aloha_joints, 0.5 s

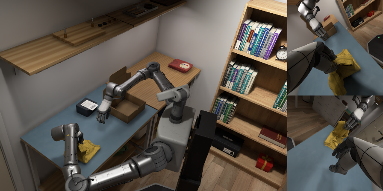R joints 70 71 -71 126 96 -46 -13, 541 -159 902, -1 0 -100, 19 98 0, 34, tips 14 26 135, 25 76 136, 6 76 136, -12 76 132. L joints 61 55 -50 107 108 -71 -42, 588 131 913, -1 -4 -100, 17 99 -4, 0, tips 18 -48 133, 24 -63 136, 6 -62 135, -11 -57 132. Torso joints 647. Base. Camera -13 1072 2161, 19 -78 -60, -95 -31 10
[1.072, 0.968, -0.874, 1.867, 1.882, -1.231, -0.729, 0.00, 0.018, -0.048, 0.133, 0.024, -0.063, 0.136, 0.006, -0.062, 0.135, -0.011, -0.057, 0.132, 1.220, 1.247, -1.248, 2.198, 1.672, -0.804, -0.231, 0.32, 0.014, 0.026, 0.135, 0.025, 0.076, 0.136, 0.006, 0.076, 0.136, -0.012, 0.076, 0.132, 0.647, 0.000, 0.000, 0.000]

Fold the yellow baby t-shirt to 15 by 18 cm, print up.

[1.145, 0.904, -0.963, 1.909, 1.752, -1.261, -0.580, 0.00, 0.019, -0.059, 0.128, 0.023, -0.052, 0.132, 0.006, -0.057, 0.133, -0.011, -0.056, 0.132, 1.209, 1.286, -1.234, 2.209, 1.696, -0.799, -0.258, 0.32, 0.014, 0.026, 0.135, 0.025, 0.076, 0.136, 0.006, 0.076, 0.136, -0.012, 0.076, 0.132, 0.647, 0.000, 0.000, 0.000]
